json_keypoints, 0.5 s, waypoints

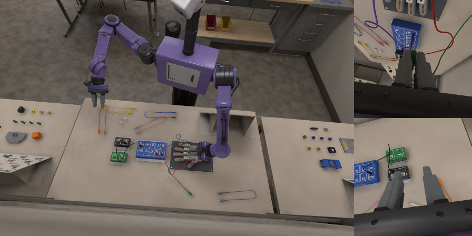R 432 -409 1115, 70 15 -70, 21 -98 -1, 34. L 503 183 1027, 3 -61 -79, 98 16 -9, 10. Base. Camera 809 130 1960, -46 -9 -88, -30 95 6
{"right": {"points": [348.8, -427.5, 1199.5, 426.7, -382.7, 1115.5, 437.9, -435.9, 1115.1]}, "left": {"points": [499.5, 255.7, 1122.0, 517.8, 185.1, 1025.5, 488.1, 180.2, 1028.3]}, "base": [0.0, 0.0, 0.000]}

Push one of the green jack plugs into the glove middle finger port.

{"right": {"points": [348.8, -427.3, 1199.5, 426.7, -382.6, 1115.4, 437.9, -435.8, 1115.1]}, "left": {"points": [469.7, 232.9, 1020.1, 478.5, 158.3, 926.0, 458.1, 158.7, 926.0]}}
